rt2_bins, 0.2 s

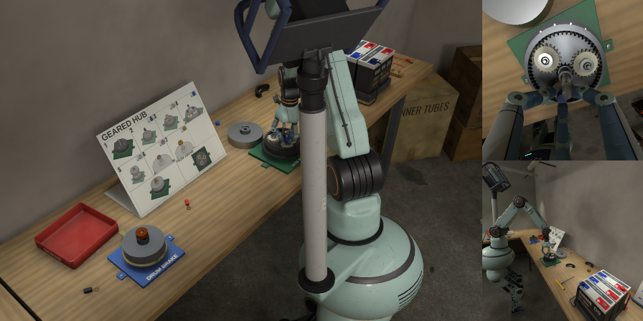R 397 -234 93, -1 0 -100, -73 -69 1, 23, tips 0 -20 146, 17 9 146, -16 9 146. Base. Camera -510 840 1133, 57 -53 -63, -69 -73 -1

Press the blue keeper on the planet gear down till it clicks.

0 128 128 128 128 128 128 207 128 128 129 129 129 129 127 128 129 128 128 128
